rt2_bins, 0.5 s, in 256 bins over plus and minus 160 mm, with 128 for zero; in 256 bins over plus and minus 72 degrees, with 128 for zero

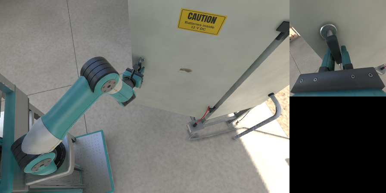R 696 232 1054, 69 69 -23, 71 -71 0, 20. Camera 549 -307 1843, 14 43 -89, 96 -28 2

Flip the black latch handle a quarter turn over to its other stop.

0 119 133 129 143 152 130 255
